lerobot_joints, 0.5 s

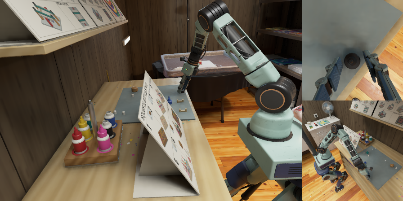R joints 40 40 -44 96 58 48 -73, 280 -553 885, 30 -23 -93, -62 -79 0, 48. Torso joints 277. Base. Camera 432 651 1342, 4 -92 -40, -100 -1 -7
{"j1.pos": 39.7, "j2.pos": 40.3, "j3.pos": -44.3, "j4.pos": 96.2, "j5.pos": 58.0, "j6.pos": 47.8, "j7.pos": -73.1, "grip.pos": 35, "t1.pos": 277.0, "forward.pos": 0.0, "left.pos": 0.0, "turn_left.pos": 0.0}

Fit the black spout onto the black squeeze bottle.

{"j1.pos": 39.7, "j2.pos": 40.3, "j3.pos": -44.3, "j4.pos": 96.2, "j5.pos": 58.0, "j6.pos": 47.7, "j7.pos": -73.2, "grip.pos": 21, "t1.pos": 277.0, "forward.pos": -0.1, "left.pos": 0.1, "turn_left.pos": 0.0}
